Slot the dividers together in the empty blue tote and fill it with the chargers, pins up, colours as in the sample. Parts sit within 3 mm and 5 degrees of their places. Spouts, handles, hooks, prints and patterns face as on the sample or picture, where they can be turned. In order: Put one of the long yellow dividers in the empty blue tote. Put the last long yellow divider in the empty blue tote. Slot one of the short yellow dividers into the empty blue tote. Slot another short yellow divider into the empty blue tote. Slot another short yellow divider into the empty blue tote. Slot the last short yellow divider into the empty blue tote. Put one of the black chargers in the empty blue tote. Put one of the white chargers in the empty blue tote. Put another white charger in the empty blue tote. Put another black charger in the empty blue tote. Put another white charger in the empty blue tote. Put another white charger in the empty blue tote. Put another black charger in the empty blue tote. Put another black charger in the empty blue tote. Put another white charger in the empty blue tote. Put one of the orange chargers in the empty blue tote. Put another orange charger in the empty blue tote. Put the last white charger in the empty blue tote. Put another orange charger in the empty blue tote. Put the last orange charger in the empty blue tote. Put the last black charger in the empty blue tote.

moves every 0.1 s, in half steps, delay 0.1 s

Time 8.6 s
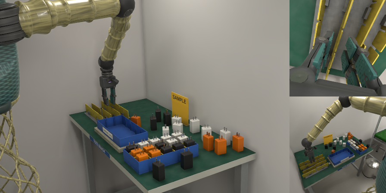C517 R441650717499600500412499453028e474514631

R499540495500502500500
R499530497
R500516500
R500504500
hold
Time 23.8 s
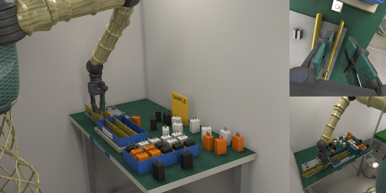C517 R430648684499600500412499453028e482503620

R500520500500500500492
R500540500
R500542500e496532511
R499532502e499528506
R500516500e502516501
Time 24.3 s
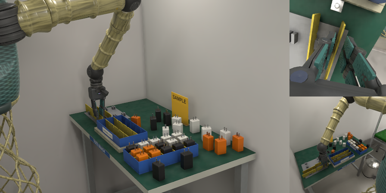C517 R430656684499600500412499453020e481507622

R500504500
hold
R498500499500500500480
hold
R500498500
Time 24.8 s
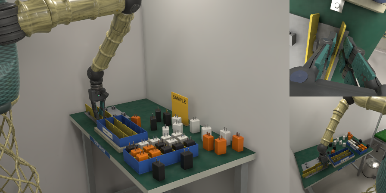C517 R430657684499600500412499453008e481510622

hold
hold
hold
R498474499500502500500
R500446496500506500500
R513426473500520500500e521444459
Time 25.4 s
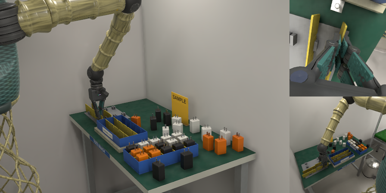C517 R430655684499600500412499453002e481508622

R527420449500538500500e532436435
R540438426500552500500e536440424
R549462410497560501500e541458415
R549478406497564501500e544474410
R547488409498566499500e541484413
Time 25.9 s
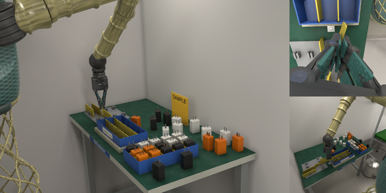C517 R440637666499600501400499496002e492491599

R546498411498564499500
R545500413499564502500
R546500411499564502500e533502401
R547502409498564499500e533508397
R549504406498564499500e530512391
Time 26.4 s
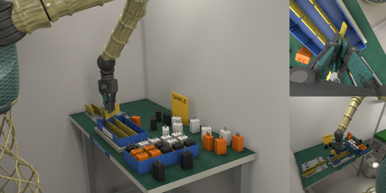C517 R451637644499600501413499549002e500490579

R550506404498560499500e526514381
R545510408500552500500e519518382
R542514418500542500500e512516399
R529518441498524499500e507516435
R517520466498508499500e505516464
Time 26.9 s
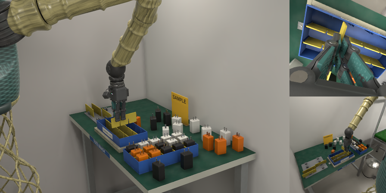C517 R465639617499600501451498587002e507495544

R507514488
R501504498
hold
hold
R502502501
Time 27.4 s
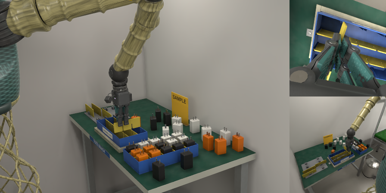C517 R467642614500600501453499588002e507496543

R503508502
R502514501
R499518502
R497524501
R497530501
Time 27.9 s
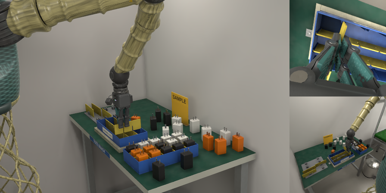C517 R467645614500600501453499588002e507498544

R500538500
R500544500
R498540499
R498532499
R498518499
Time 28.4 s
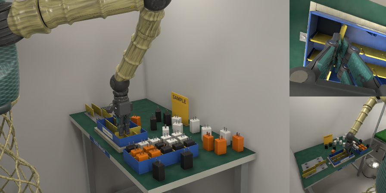C517 R467654615500600501453499588002e508504549

hold
hold
R498500499500500500510
R500500500500500500507
R500498500
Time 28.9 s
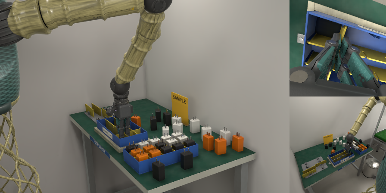C517 R467656615500600501453499588007e508506550

hold
R497494501
R499490502
R500470500
R497454505500498500500e497470482
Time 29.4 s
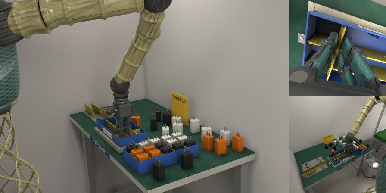C517 R467655615500600501453499588013e508505550

R487458534500486500500e494470522
R476472567500472500515e490474575
R468484592498454499500e483476610
R466492605498440499500e476482622
R464496599500436500500
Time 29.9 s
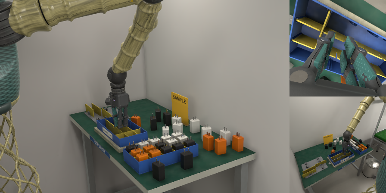C517 R463647627500600501435499576028e506497562

R466498591502436501500
R468498588500434500500e469492595
R471498587500434500500
R470500589502436501500
R470500589502436501500e466506575
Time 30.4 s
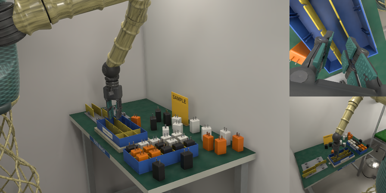C517 R454646653500600500403500524028e497495591

R468500592500434500500e466512572
R466500596501436498500e469522567
R465502598503442499500
R468506592502452501500
R475510568500472500500
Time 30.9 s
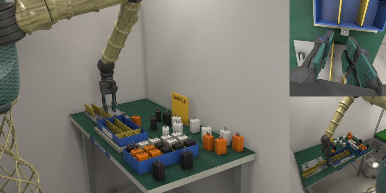C517 R445646679500600500406500465028e488499611

R484510544501490498500e484522528
R494506519503498499500e494512510
R498502503502500501500e499502502
Re500500500
hold
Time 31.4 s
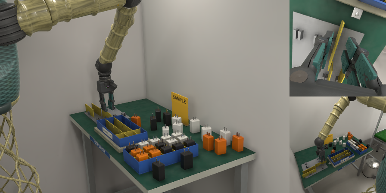C517 R441648690499600500412499453028e483503619

hold
hold
R500520500500500500492
R499540502
R498544503e495532513
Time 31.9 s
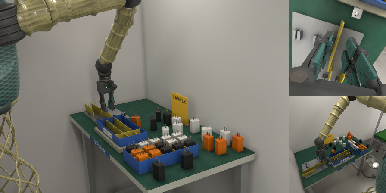C517 R441650690499600500412500453027e483504619

R499534502e498526508
R498518499e502518501
Re499504502
hold
R500498500500500500480
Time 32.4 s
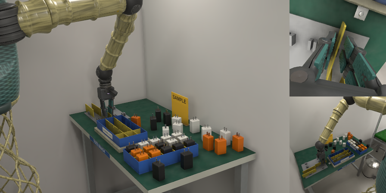C517 R441657690499600500412499453020e482510621

hold
hold
hold
hold
hold
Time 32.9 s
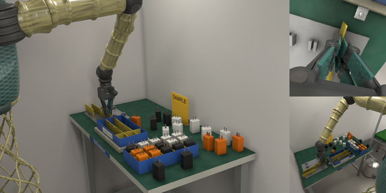C517 R441657690499600500412499453002e482510621

R497474501500502500500
R500446496500506500500e507462483
R507426476500522500500e519444463
R513422452500542500500e522430450
R521438434500554500500e524434442
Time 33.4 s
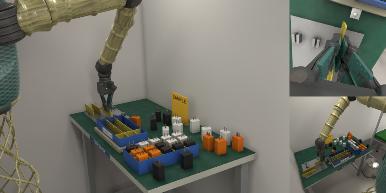C517 R442648688500600500408500460002e484502617

R524462422499560502500e526450439
R525478420499562502500e525462440
R524486422497562501500e523472444
R522494421497562501500e522480446
R523496423498562499500e523484444
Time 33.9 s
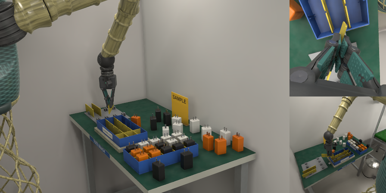C517 R448637668499600501401499515002e491488601

R523500423500562500500
R524502422500562500500
R523504414497562501500e527498428
R524504413497560501500e530506418
R526508414500554500500e528510415
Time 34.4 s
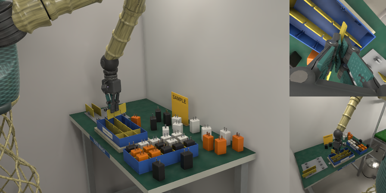C517 R455637643499600501431499572002e499486578

R525514420500544500500e524514422
R515520442498526499500e517518450
R508520466498510499500
R503514486
hold
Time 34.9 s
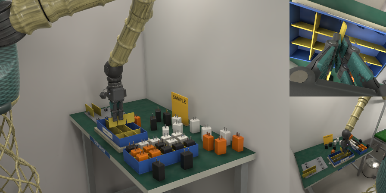C517 R460641627499600501453499588002e503489566

hold
hold
R500504500
R502510501
R502514501
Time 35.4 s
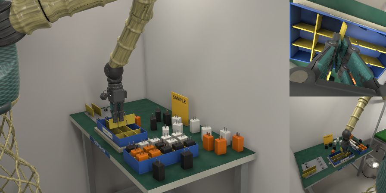C517 R460642627500600501453499588002e503490566

R500518500
R498524499
R497530501
R499538502
R500544500
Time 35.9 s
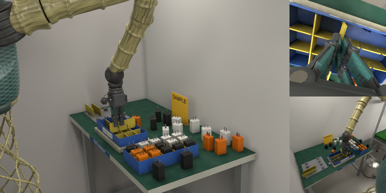C517 R460648627500600500453499588002e504494568

R498540499
R498532499
R498518499
hold
R497502501
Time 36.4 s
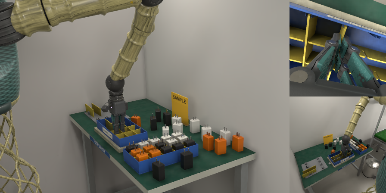C517 R461657627500600500453499588002e505501572

hold
R499502502500500500510
R499500502500500500507
hold
hold
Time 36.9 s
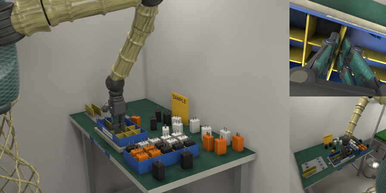C517 R460657627500600500453500588013e504501572

R500496500
R500494500
R500490500
R498472499
R495456504e498468483
